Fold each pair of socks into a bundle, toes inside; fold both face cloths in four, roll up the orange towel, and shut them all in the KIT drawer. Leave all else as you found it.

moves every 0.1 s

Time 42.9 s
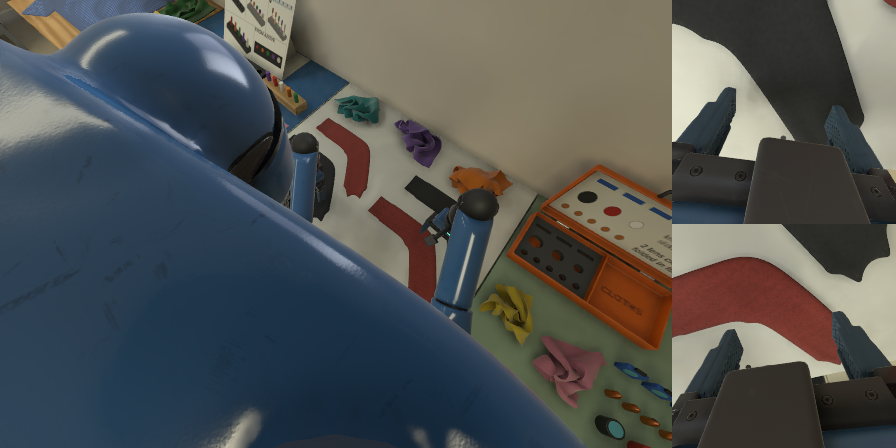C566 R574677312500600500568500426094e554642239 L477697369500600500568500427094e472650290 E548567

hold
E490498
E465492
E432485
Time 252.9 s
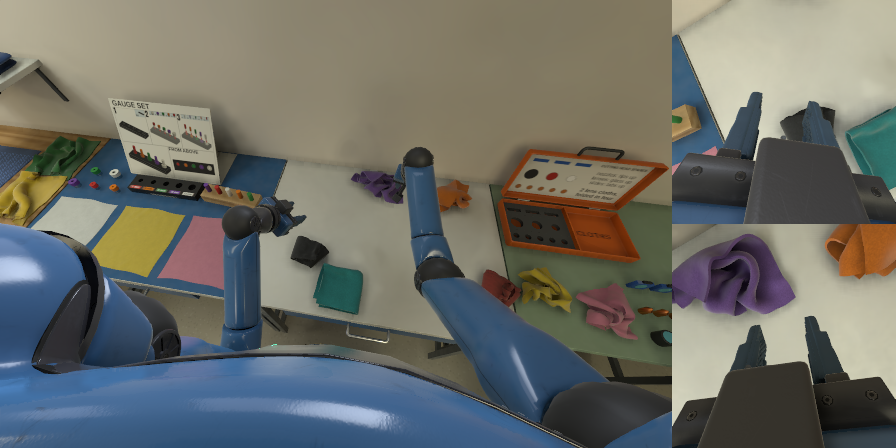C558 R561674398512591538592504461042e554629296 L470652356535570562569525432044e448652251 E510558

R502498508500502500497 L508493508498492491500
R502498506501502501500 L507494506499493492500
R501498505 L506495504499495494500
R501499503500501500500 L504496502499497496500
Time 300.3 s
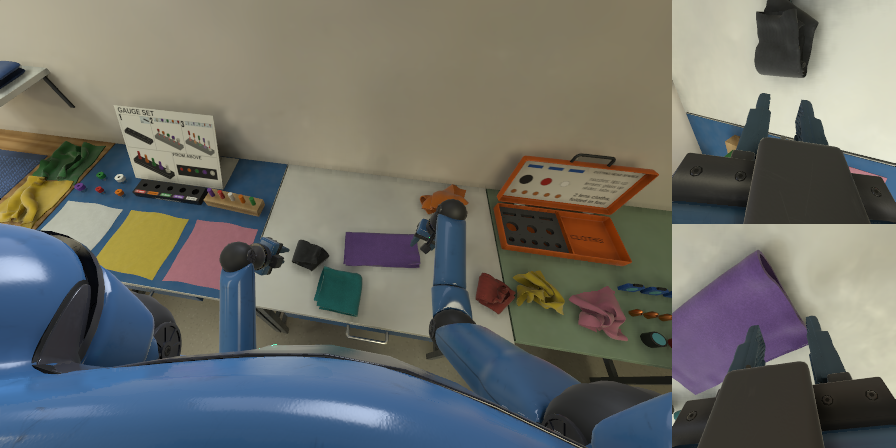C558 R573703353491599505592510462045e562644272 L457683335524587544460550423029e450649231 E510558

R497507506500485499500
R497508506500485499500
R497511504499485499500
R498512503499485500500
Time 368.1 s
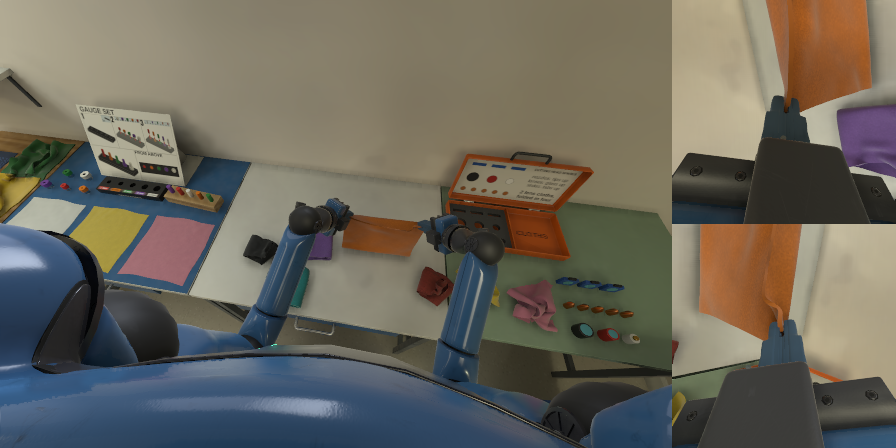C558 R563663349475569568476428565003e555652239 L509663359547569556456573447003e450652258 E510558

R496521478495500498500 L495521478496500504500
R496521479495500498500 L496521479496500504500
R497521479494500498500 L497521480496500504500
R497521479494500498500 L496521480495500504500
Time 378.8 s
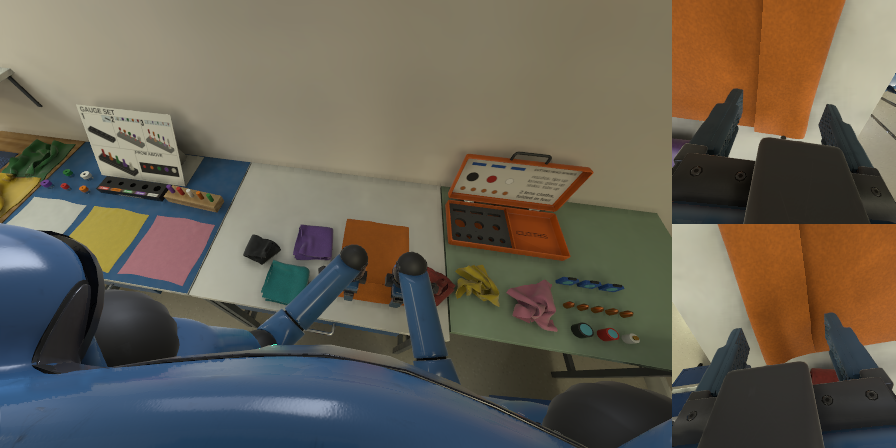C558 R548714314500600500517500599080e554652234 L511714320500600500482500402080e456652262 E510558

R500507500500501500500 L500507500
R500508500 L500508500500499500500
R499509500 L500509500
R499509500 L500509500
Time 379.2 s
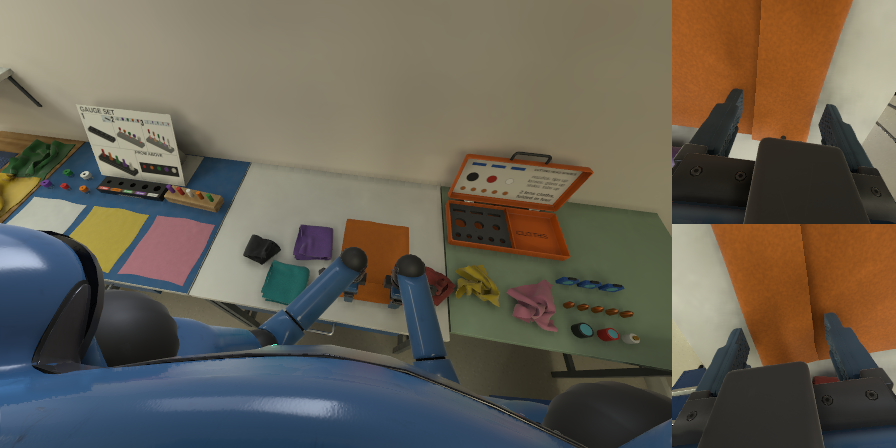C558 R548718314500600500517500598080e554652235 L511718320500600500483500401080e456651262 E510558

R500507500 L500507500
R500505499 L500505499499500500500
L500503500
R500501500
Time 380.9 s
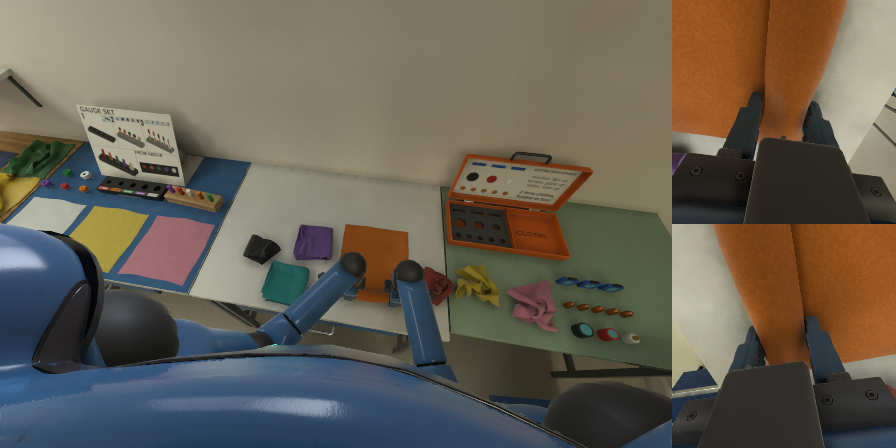C558 R548720311500600500517500598044e555652232 L511720317500600500483500401044e455652260 E510558

R499500497500500500493 L499500497500500500493
R499500497 L500500497
R500500497500500500494 L500500497500500500494
R500500497 L500500497
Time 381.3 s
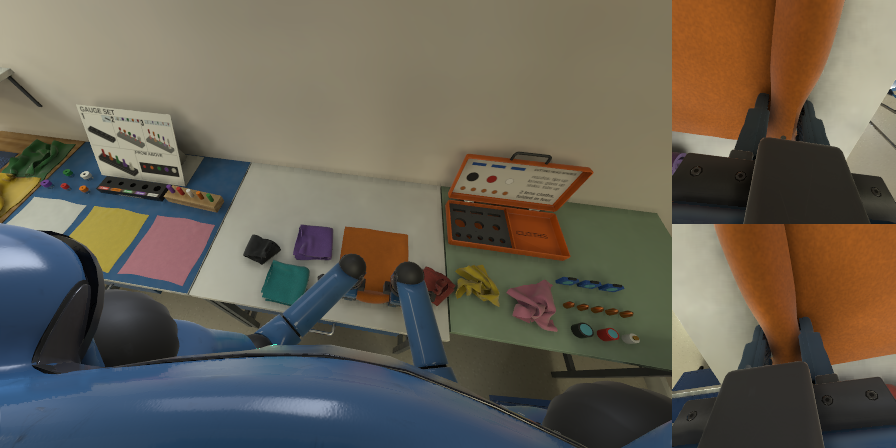C558 R548720310500600500517500598031e555652231 L510720316500600500483500401031e454652260 E510558

R500500497499500500497 L499500497500500500497
hold
R499500499 L500500498
hold
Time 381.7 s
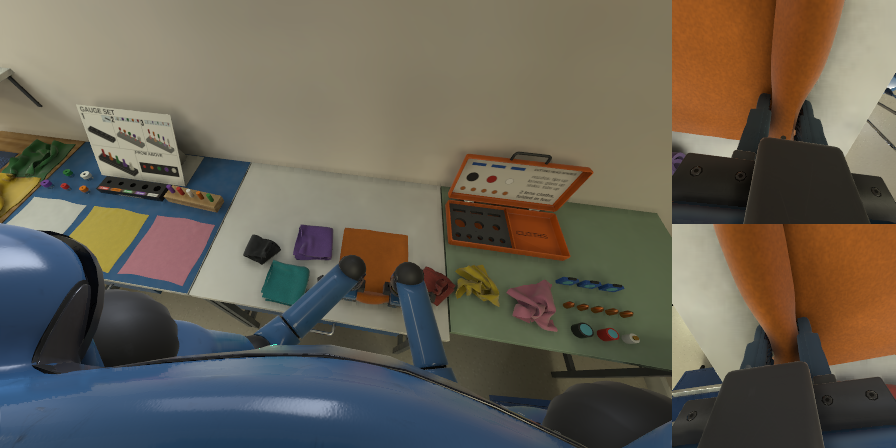C558 R547720309500600500517500598029e555652230 L510720315500600500483500401028e453652259 E510558

R500500499
hold
L500500500499500500503
hold
R500500500500500500503 L500500500500500500504
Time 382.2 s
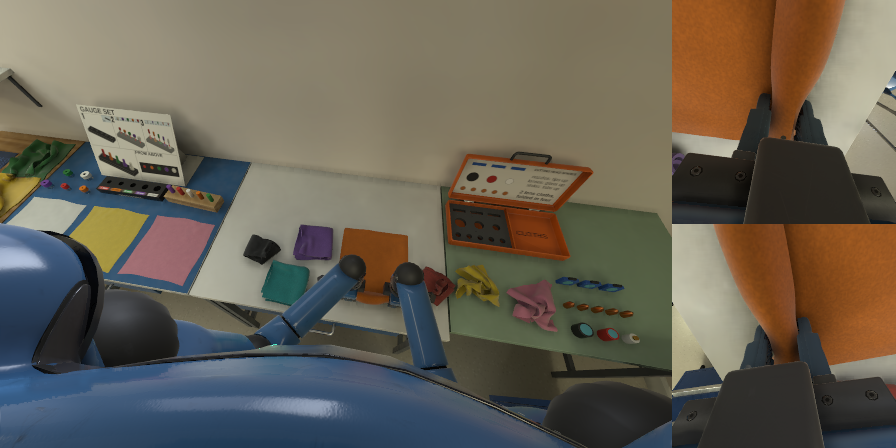C558 R547720309500600500517500598029e555652230 L510720315500600499483499401028e454652259 E510558

hold
R500499500500500500506 L500499500500500500507
hold
R500498500 L500498500
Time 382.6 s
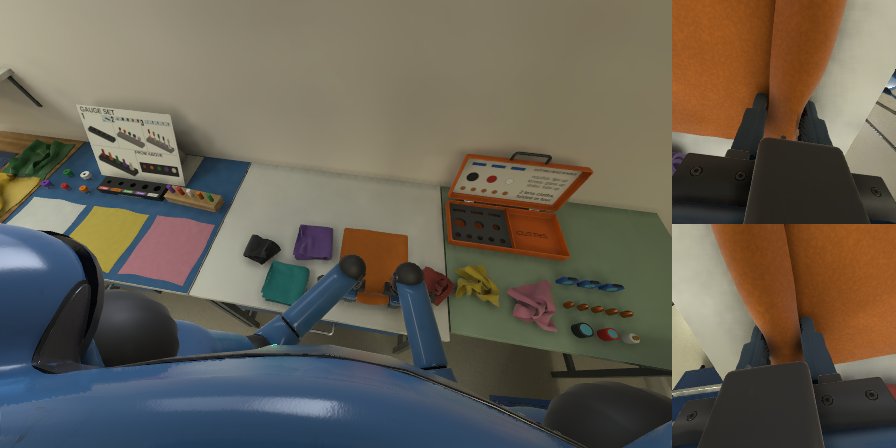C558 R547720309500600500517500598035e555652230 L510720315500600499483500401035e453652259 E510558

R500497499 L500497500
R500496499 L500496499
R500495500 L500495499
R500495500500500500503 L499494500
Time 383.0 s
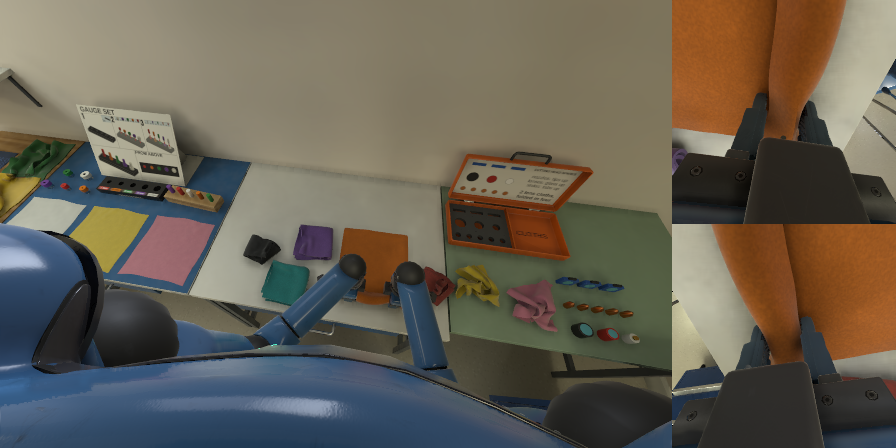C558 R547718309500600500517500598035e555652230 L510718314500600500483500401035e453652259 E510558

R500494500 L499495500
R500495500 L500496500
R500497500 L500497500
hold
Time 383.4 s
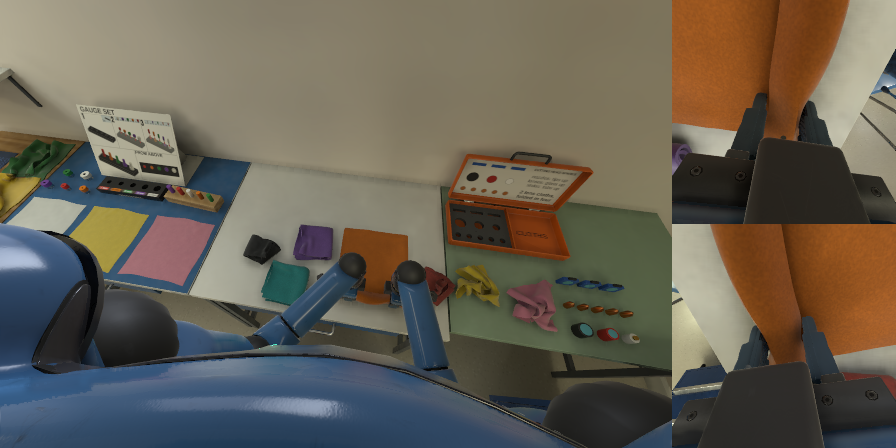C558 R547716309500600500517500598038e555652230 L510716315500600499483500401035e453652259 E510558

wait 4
R500500500500500500496 L500500499500500500497
L500500499500500500509
hold
hold
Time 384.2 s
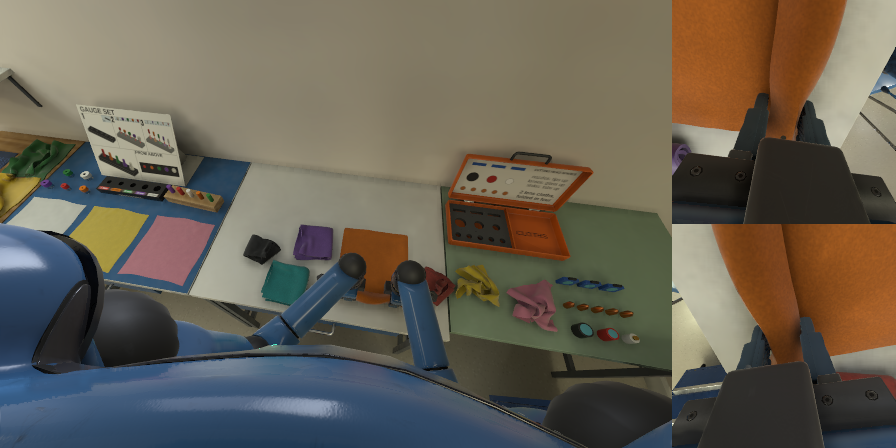C558 R547716309500600500517500598034e555652230 L510716314500600499483500401032e453652259 E510558

hold
hold
R500500499500500500493 L500499500500500500492
hold
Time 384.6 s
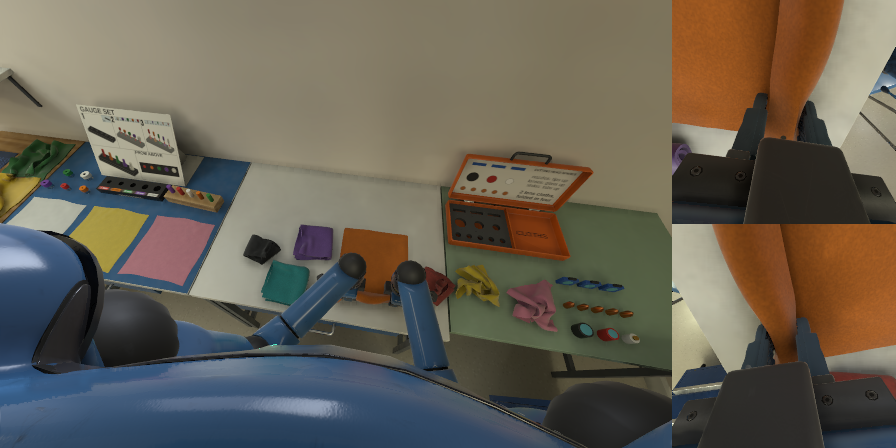C558 R547716309500600500517500598027e555652230 L510716314500600499483500401034e453652259 E510558

L500500499
hold
hold
hold
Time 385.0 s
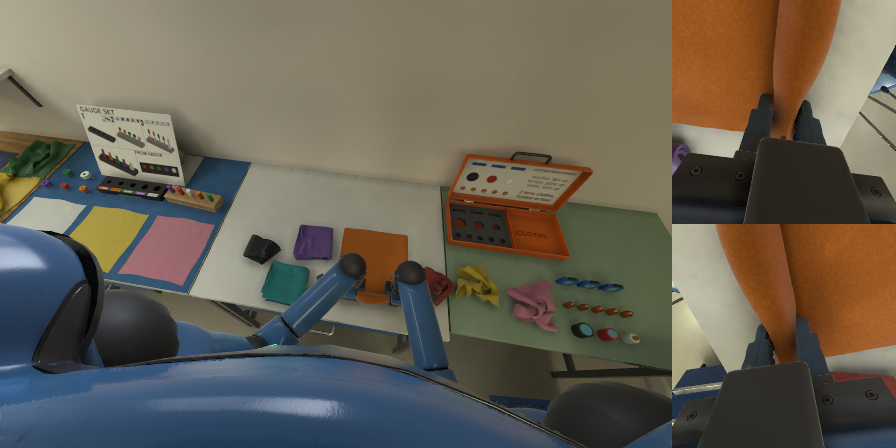C558 R547716309500600500517500598027e555652230 L510716314500600499483500401026e453652258 E510558

R499499499500500500494 L500500500500500500494
hold
R500500499 L500499499
hold
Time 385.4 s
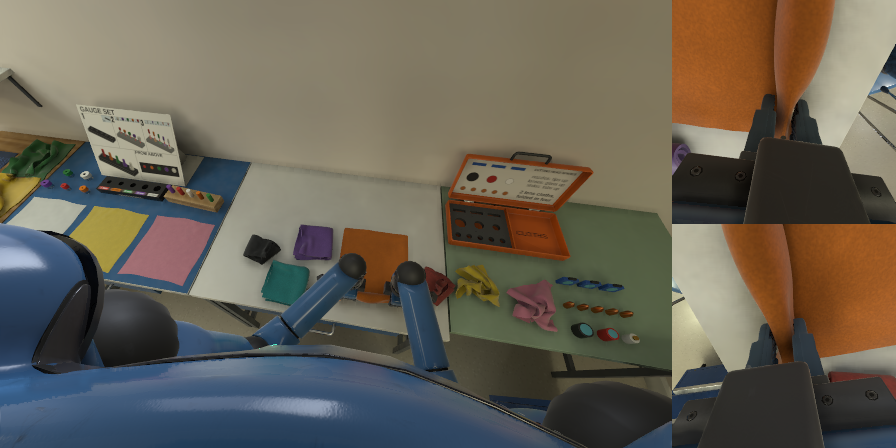C558 R547716308500600500517500598021e555652229 L510716314500600500483500401020e453652258 E510558

R500500500500500500493 L500500500500500501494
L500500500
R500500499 L500500499
hold
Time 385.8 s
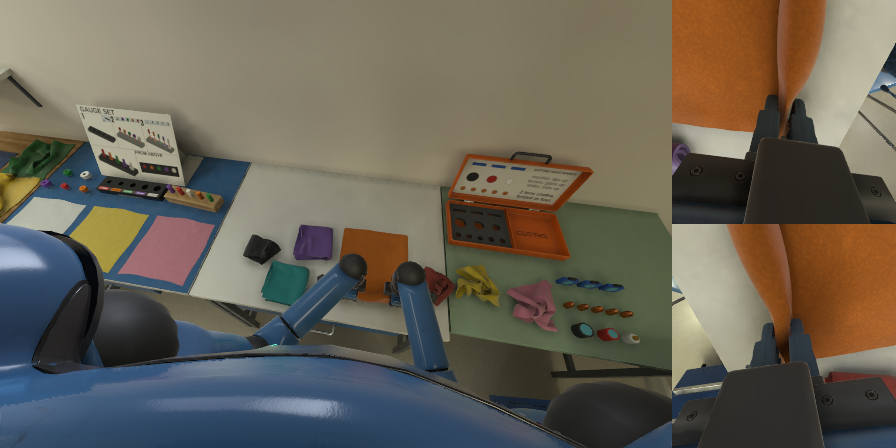C558 R547716308500600500517500599015e555652229 L510716314500600499483499401014e453652258 E510558

hold
R500499500500500500494 L500499500500500499495
hold
hold
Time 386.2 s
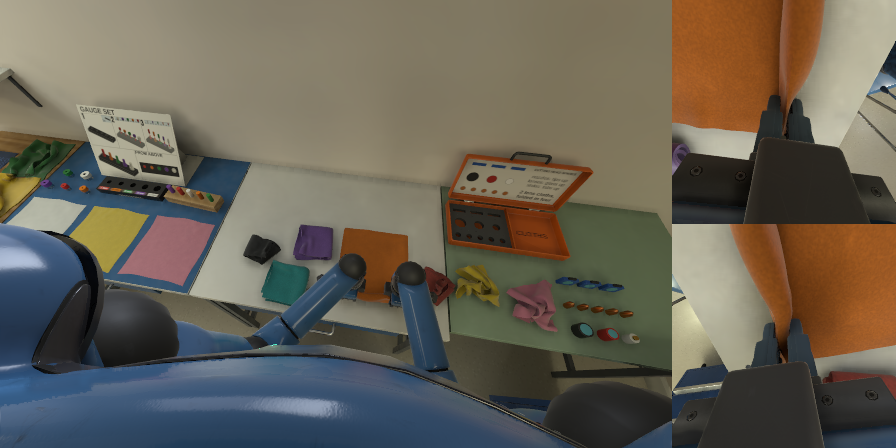C558 R547716308500600500517500599013e555652229 L510716314500600499483500401009e453652258 E510558

R500500500500500500494 L500500499500500500496
R500500499
L499500499
hold
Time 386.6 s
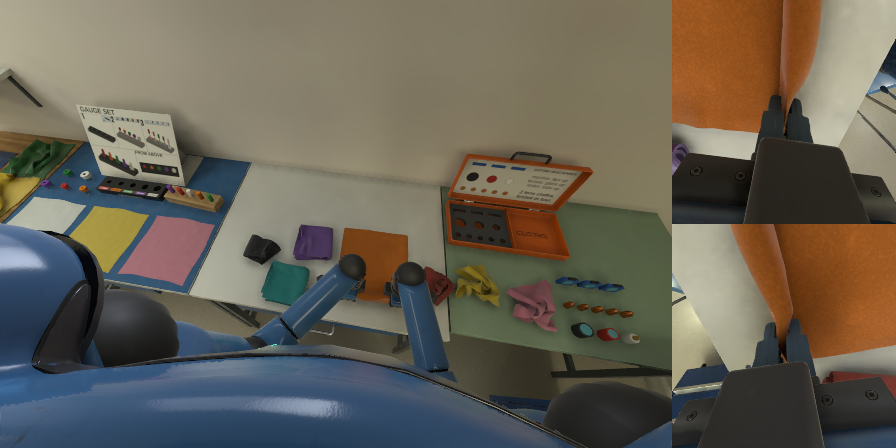C558 R547716308500600500517500599011e555652229 L510716313500600499483500401008e452652258 E510558

L500500500
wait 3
R499500499
hold
hold
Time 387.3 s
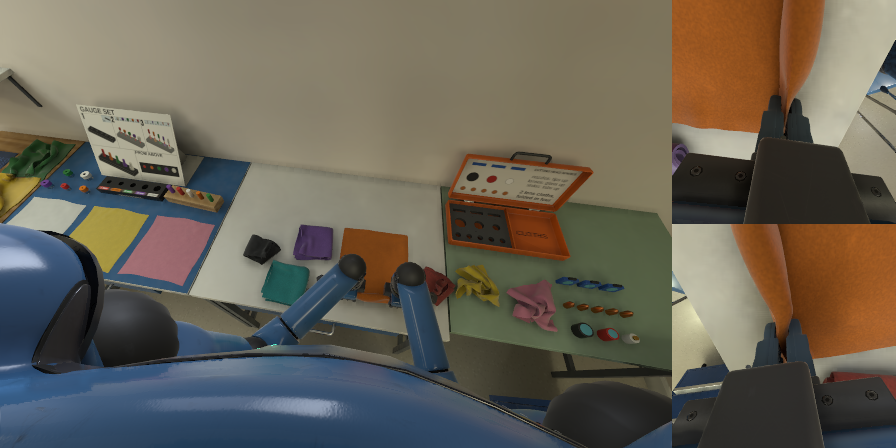C558 R547716308500600500517500599011e555652229 L510716313500600499483500401008e453652258 E510558

hold
R500496500499500500500 L500496499499500501500
R500492499497500500500 L500492498497500501500
R500490498496500501500 L500490498495500501500
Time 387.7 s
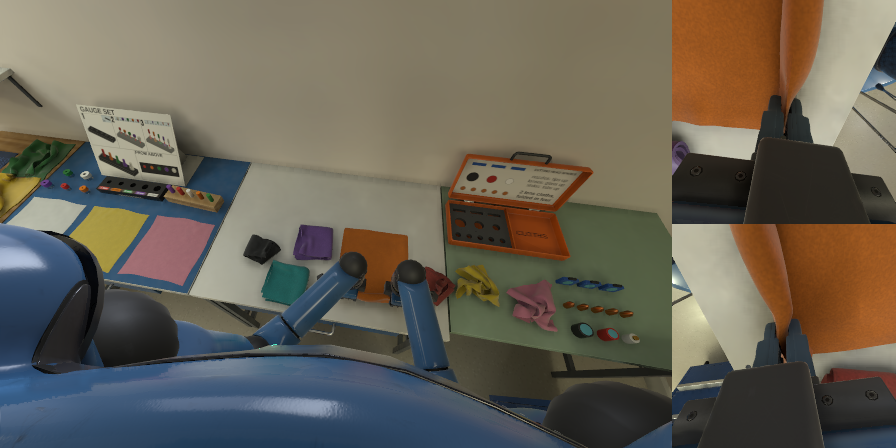C558 R547714307500600497517503598011e555652229 L510714313499600496483496402008e453652259 E510558

R500489497494500501500 L499489498494500501500
R499492496493500501500 L499492497493500501500
R499496495492500501500 L499496495492500501500
R499499492491500501500 L499499492492500502500
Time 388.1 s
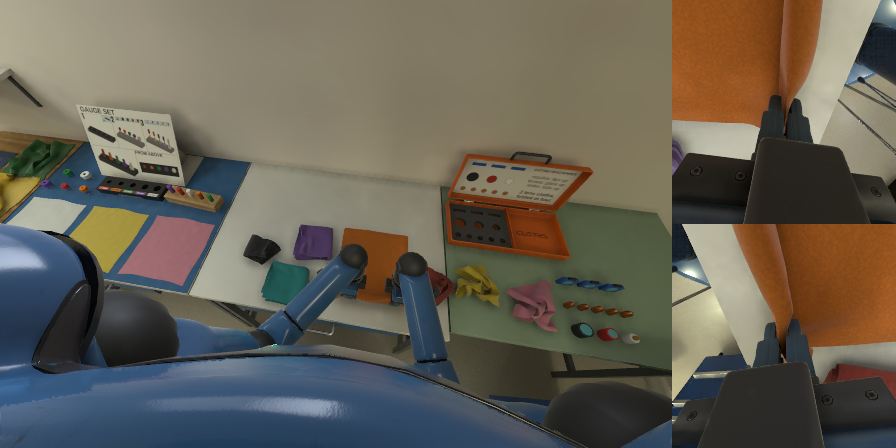C558 R547711305498599486517514597011e554652233 L509711311498599485483485403008e455652261 E510558

R498500489491500502500 L498500490492500502500
R498501490493500502500 L498501490492500501500
R499501493495500501500 L499501492494500501500
R499500496 L499500495
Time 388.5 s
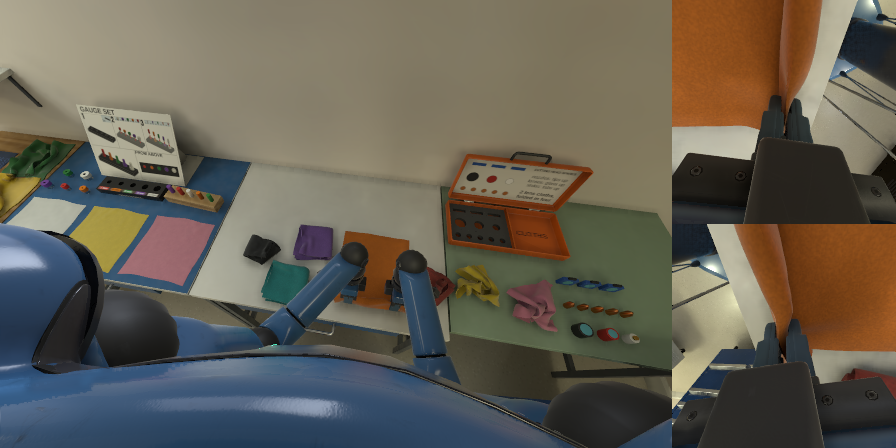C558 R546712302496597477517524596011e554652236 L509712308496597476484476404008e457651263 E510558

hold
hold
L500500500
hold
hold
L500500500
hold
L500500500
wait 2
R500501500499500500500 L500501501498500500500
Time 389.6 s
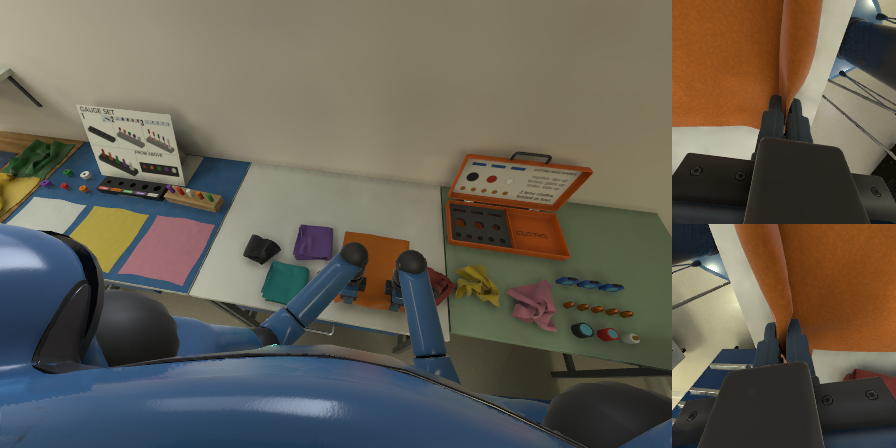C558 R546711301496597476517524596011e554652236 L509712307496597476484476404008e457651263 E510558

R500502501497500500500 L500501502497500501500
R501503503495500501500 L501502504496500501500
R501503505494500501500 L502503506494500501500
R501503506493501501500 L501504506492500501500
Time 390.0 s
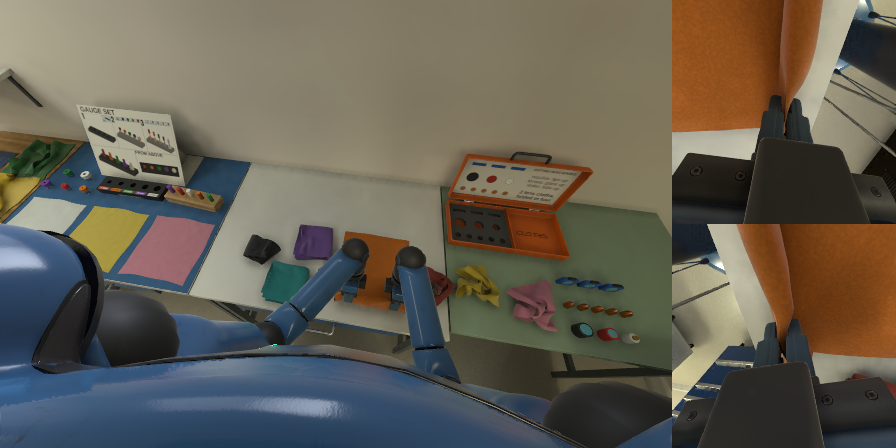C558 R546713303495595470516530594011e554652241 L509713309495595470484470406007e460651267 E510558

R501504506493501501500 L501504507492500501500
R501504506494500501500 L501504507494500501500
R501503507495500501495 L501504507495500501500
R502503508496500501500 L501504507496500501500
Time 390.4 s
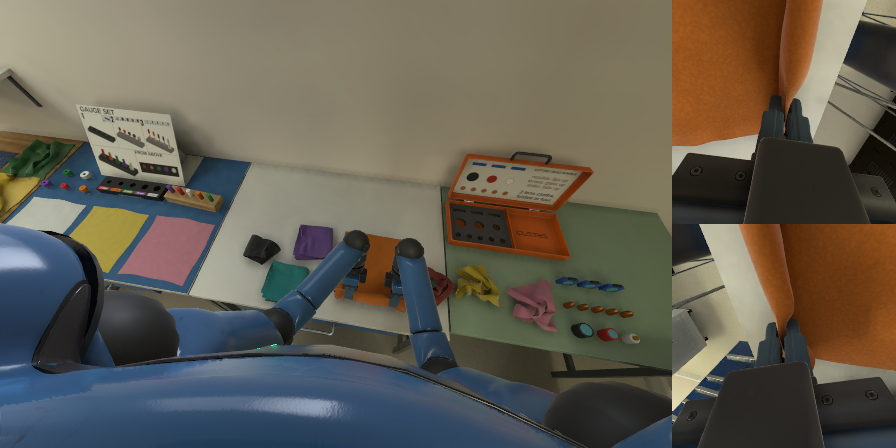C558 R547715305493592461517540590008e554651249 L510715312493592461484460410007e464649273 E510558

R502504508496500501500 L502503508496500501500
R501503508496500501500 L502503508496500501500
R501502508496500501500 L501502508496500501500
R501502508496500500500 L501502508496500501500
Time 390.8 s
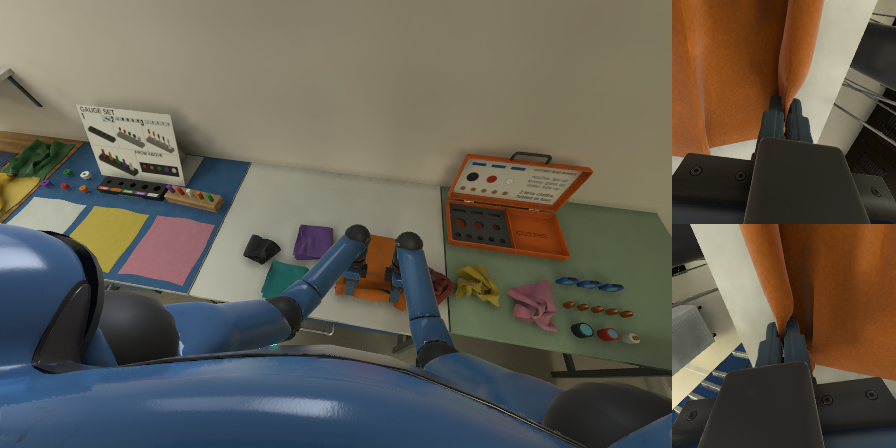C558 R547716309492589455516546588007e554650257 L510716316492589455485454412007e468646280 E510558

R501502507496500500500 L501501507496500501500
R501501505497500501500 L501500505497500500500
R501501503 L501500503498500500500
hold
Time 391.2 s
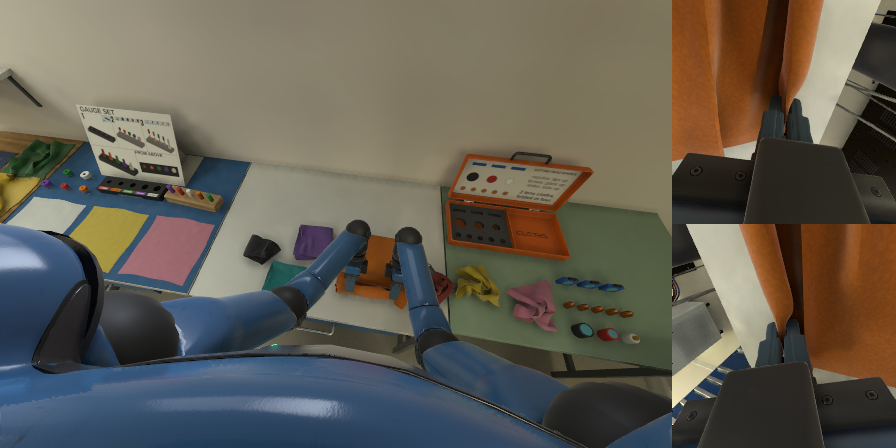C558 R548717311491587451516550585007e554648262 L511717318492587451485450415007e471644284 E510558

R500500501 L500500501
hold
R500500500
hold
R500500499 L500500499
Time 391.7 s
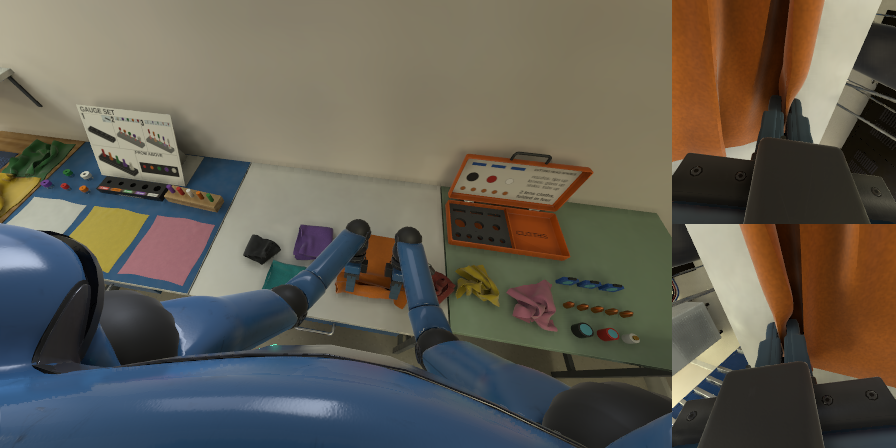C558 R548717312491587451516549586007e554648262 L511717318491587451485450415007e471644285 E510558

R500499498501499500500 L500498497501500500500
R499496495504499499500 L499496495504500499500
R498493492506500499500 L498494493506500499500
R498491491508500499500 L498491491508500499500
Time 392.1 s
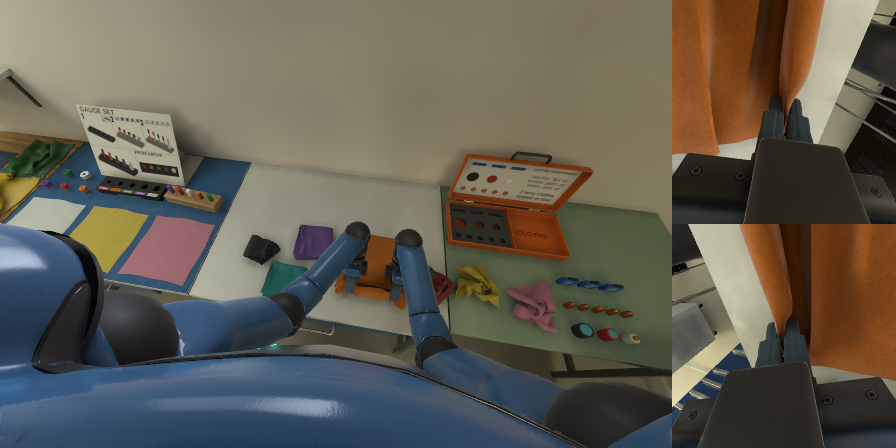C558 R547715310492589456516545588007e554650256 L510715316492589456485455412007e468646279 E510558

R499489491510500498500 L499488490510500498500
R499486491510500498500 L498486491510500498500
R499483492510500498500 L498483492509500498500
R499481494510500498500 L499482494509500498500
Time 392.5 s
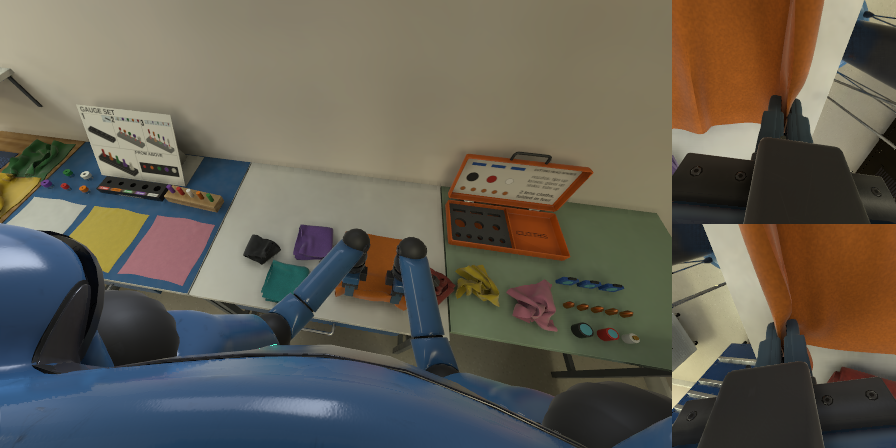C558 R547709306495595471517530594007e554652244 L510709313495595470484469406007e461650269 E510558

R499480495509500499500 L499481495510500499500
R499480496509500499500 L499479497510500499500
R499480498509500498500 L500479498509500498500
R500479501509500498500 L500479500509500498500
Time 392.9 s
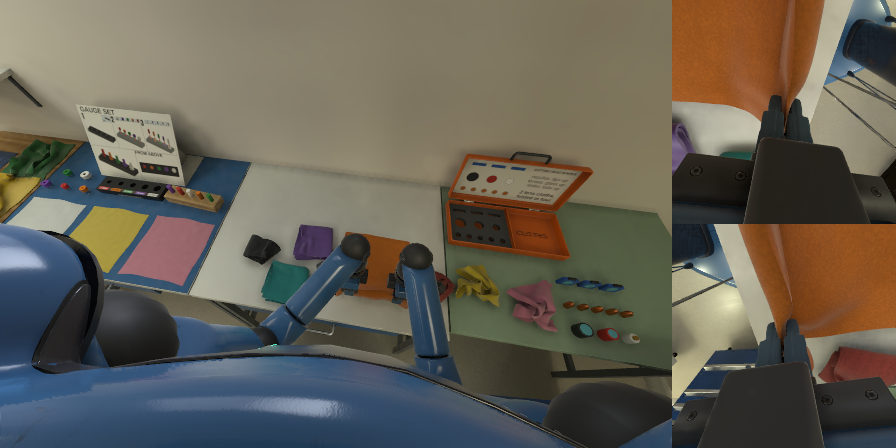C558 R546701304497599483517517597007e554652234 L509701311497598483483483403007e456651262 E510558

R501479503509500498500 L500479502509500499500
R501479504509500498500 L501479505509500499500
R501479506509500499500 L502480507509500498500
R501480507509500499500 L502481507508500498500
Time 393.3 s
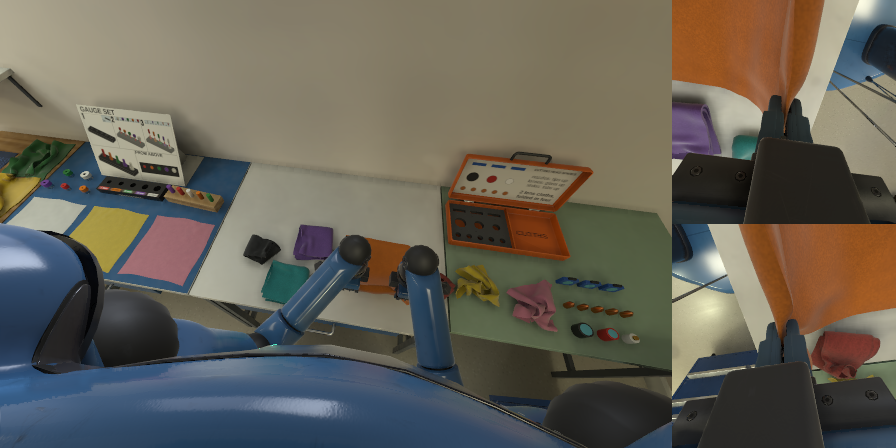C558 R547690306500600499518501598007e555652230 L510690313500600498483498401007e454652260 E510558

R501483507508500498500 L501482507507500499500
R501487507506500499500 L501486506506500499500
R501491505504500499500 L501491505504500499500
R501494503 L500495503502500500500
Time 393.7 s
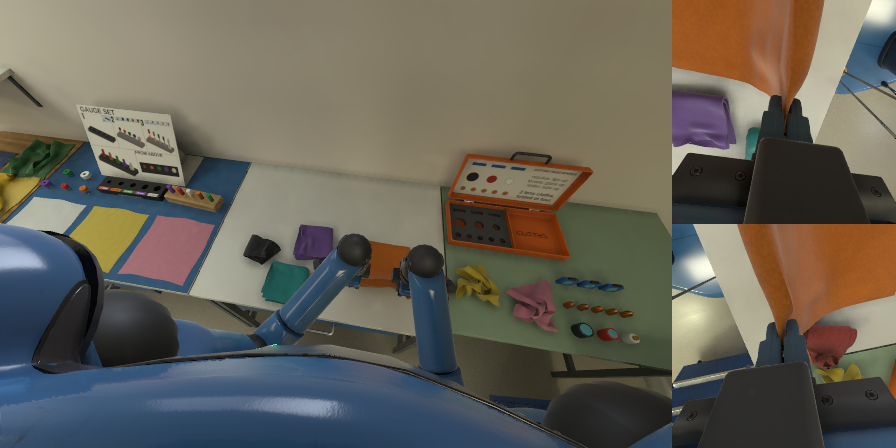C558 R547684309502600508518492598007e555652230 L510684316502600507483507402007e454652260 E510558

R500498501
L500500500501500500500
L500500500
hold
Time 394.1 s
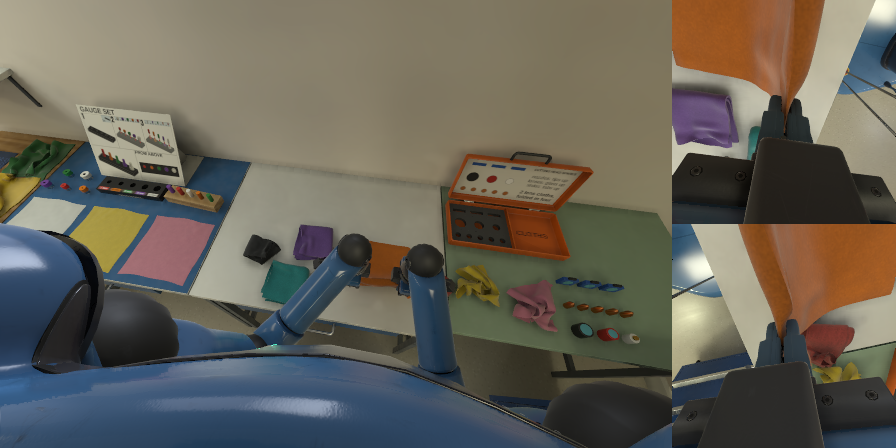C558 R547684309502600508518492598007e555652230 L510684316502600508483508402007e454652259 E510558

hold
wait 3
R500499500501500500500
L500499500
R500498501501500500500 L500498500501500500500
